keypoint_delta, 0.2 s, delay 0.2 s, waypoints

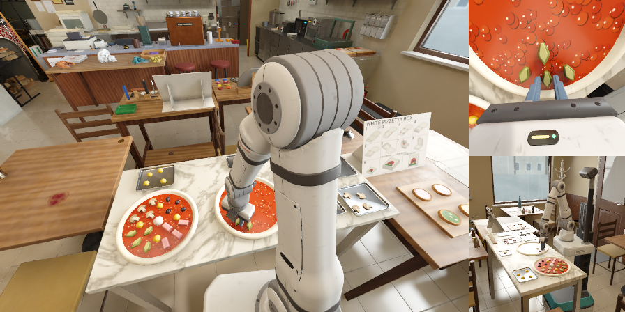R 13 653 343, 0 100 1, 85 0 -52, 25. Base. Camera 1535, 0 67 74, 100 0 0

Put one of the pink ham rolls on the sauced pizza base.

R500496500496500502504500498 B500500500
